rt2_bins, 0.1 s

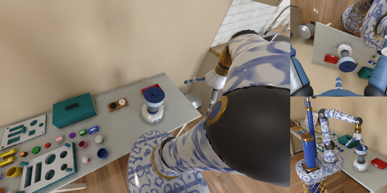R 237 -238 412, 0 0 -100, 2 100 0, 142, tips 0 -109 128, 95 55 129, -95 55 129. Base. Head -17 53. Camera 11 129 829, 58 -17 -80, -29 -96 0

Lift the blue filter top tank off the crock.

0 138 138 126 128 128 104 0 128 130 130 126 127 130 130 127 130 128 128 128 128 128
